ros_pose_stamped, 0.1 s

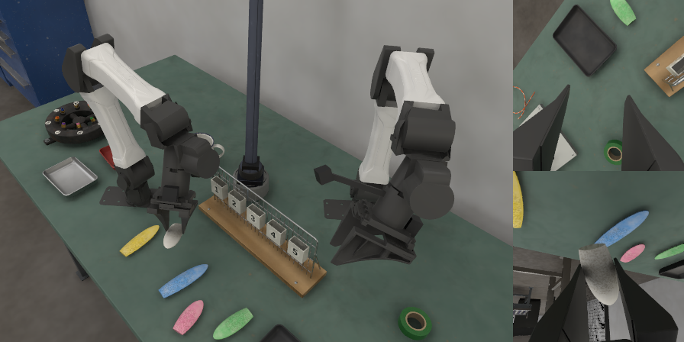R 234 -148 950, 53 -8 -84, 1 100 -8, 33. L 361 175 1081, 34 -38 -86, -91 9 -41, 60. Camera 774 58 1633, -73 -4 -68, -7 100 1
right_pose: {position: {x: 0.2340, y: -0.1476, z: 0.9502}, orientation: {x: -0.004, y: 0.960, z: -0.040, w: 0.277}}
right_gripper: {position: 0.0335}
left_pose: {position: {x: 0.3613, y: 0.1749, z: 1.0806}, orientation: {x: -0.619, y: 0.739, z: -0.266, w: 0.010}}
left_gripper: {position: 0.0600}

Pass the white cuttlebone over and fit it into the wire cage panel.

right_pose: {position: {x: 0.2354, y: -0.1423, z: 0.9581}, orientation: {x: -0.059, y: 0.945, z: -0.047, w: 0.319}}
right_gripper: {position: 0.0324}
left_pose: {position: {x: 0.3561, y: 0.1443, z: 1.0901}, orientation: {x: -0.564, y: 0.781, z: -0.267, w: -0.001}}
left_gripper: {position: 0.0570}
